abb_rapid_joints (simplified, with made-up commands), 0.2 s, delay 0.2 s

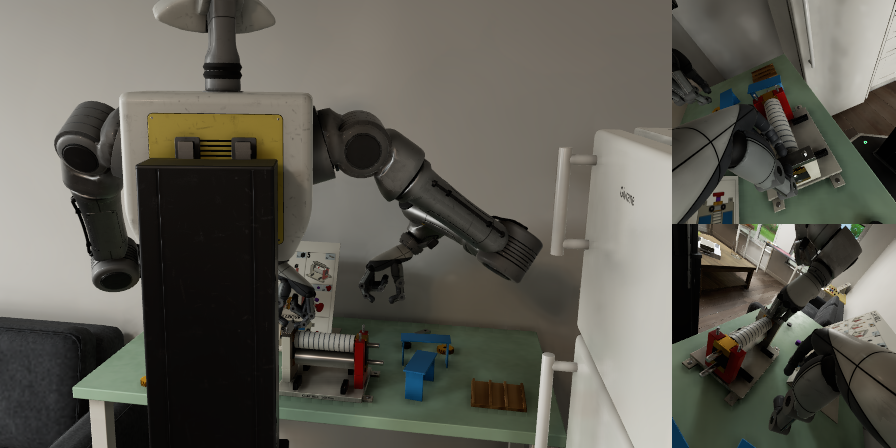R joints 9 55 -16 112 94 -82 -56, 446 -325 168, -12 6 -99, 2 100 5, 19, tips 16 26 122, 17 75 123, 7 47 80, -11 44 71. L joints 37 15 -65 111 58 -80 -7, 365 -104 134, -20 18 -96, 14 98 15, 5, tips 17 -36 122, 19 -66 124, 7 -49 68, -11 -46 61. Torso joints 923. Base. Camera -1130 -167 707, 98 -3 -21, -3 -100 1
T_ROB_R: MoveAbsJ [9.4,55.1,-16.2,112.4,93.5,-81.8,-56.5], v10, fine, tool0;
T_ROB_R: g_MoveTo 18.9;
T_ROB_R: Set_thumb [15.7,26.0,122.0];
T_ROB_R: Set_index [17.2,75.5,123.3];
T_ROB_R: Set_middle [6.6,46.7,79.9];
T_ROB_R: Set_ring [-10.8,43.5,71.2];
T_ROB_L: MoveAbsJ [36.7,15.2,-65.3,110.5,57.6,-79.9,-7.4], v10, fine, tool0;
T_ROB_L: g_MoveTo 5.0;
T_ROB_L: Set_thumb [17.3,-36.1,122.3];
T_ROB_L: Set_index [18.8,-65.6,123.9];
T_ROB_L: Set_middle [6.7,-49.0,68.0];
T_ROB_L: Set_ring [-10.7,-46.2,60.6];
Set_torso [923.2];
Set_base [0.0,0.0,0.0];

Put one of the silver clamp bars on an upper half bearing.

T_ROB_R: MoveAbsJ [10.1,53.4,-16.0,106.2,89.7,-77.8,-55.1], v200, fine, tool0;
T_ROB_R: Set_thumb [15.5,25.8,122.0];
T_ROB_R: Set_index [16.9,75.6,123.3];
T_ROB_R: Set_middle [6.6,46.8,79.9];
T_ROB_R: Set_ring [-10.8,43.5,71.3];
T_ROB_L: MoveAbsJ [36.8,15.1,-65.4,110.1,57.8,-80.1,-7.3], v10, fine, tool0;
T_ROB_L: g_MoveTo 6.3;
T_ROB_L: Set_thumb [17.3,-35.0,122.3];
T_ROB_L: Set_index [18.9,-66.6,123.8];
T_ROB_L: Set_middle [6.7,-49.0,68.1];
T_ROB_L: Set_ring [-10.6,-45.4,61.3];
Set_base [0.1,-0.2,0.0];
